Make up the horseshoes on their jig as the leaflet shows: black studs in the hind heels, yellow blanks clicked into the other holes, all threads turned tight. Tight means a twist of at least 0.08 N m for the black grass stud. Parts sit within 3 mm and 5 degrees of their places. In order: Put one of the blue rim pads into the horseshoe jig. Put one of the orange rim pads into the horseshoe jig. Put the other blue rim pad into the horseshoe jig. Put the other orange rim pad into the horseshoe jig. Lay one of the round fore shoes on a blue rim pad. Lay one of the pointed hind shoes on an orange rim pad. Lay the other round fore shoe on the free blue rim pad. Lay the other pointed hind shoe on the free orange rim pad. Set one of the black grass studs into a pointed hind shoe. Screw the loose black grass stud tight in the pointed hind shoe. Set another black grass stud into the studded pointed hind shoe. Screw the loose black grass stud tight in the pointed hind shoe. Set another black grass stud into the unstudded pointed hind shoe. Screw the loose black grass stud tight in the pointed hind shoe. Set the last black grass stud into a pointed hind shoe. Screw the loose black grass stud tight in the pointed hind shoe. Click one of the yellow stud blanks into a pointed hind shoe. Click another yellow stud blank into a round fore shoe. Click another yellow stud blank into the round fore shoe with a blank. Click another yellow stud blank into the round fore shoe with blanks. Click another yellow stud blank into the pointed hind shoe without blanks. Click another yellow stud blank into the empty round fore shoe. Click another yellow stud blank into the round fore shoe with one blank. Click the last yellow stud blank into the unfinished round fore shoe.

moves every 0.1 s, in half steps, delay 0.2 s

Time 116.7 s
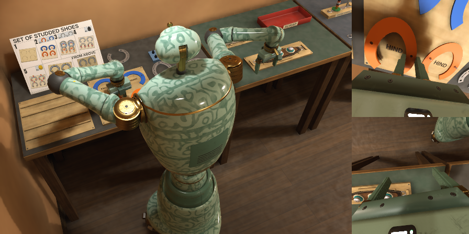C550 R608803584501600500413500450110e538760597 L421818544501600501587499550025e375737494

hold
hold
L500500500
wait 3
L500504497
L500510497
L501522498
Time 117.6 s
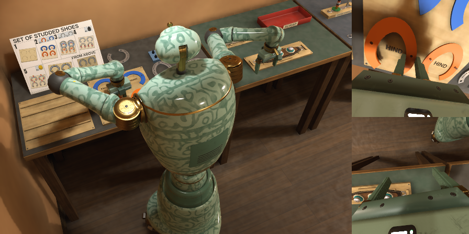C550 R608803584501600500413500450110e538760597 L421819544501600501587499550025e375737494

L501528498
L500524500
L500514500
L501506498
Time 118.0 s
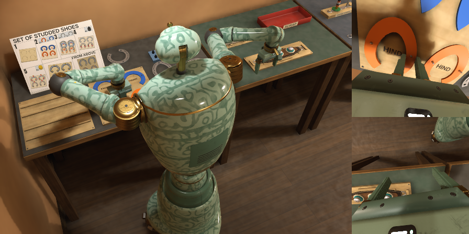C550 R608803584501600500413500450110e538760597 L421824544501600501587499550025e375741495

hold
hold
hold
L498502499500500500513
hold
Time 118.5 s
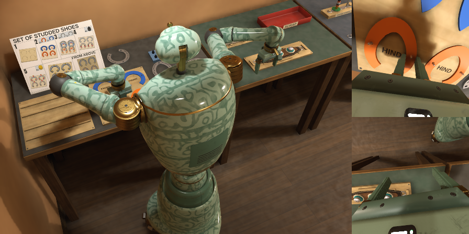C550 R608803584501600500413500450110e538760597 L421825544500600501587499550027e375741495

hold
hold
L500494500
L501484498
L509470504500504500500
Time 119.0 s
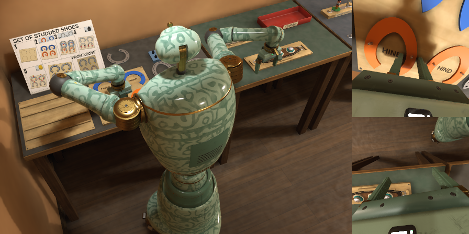C550 R608803584501600500413500450110e538760597 L421825544500600501587499550038e375741495

L523454512500512500500
L548456526500524500500
L574474541500540500500
L595490554500550500500
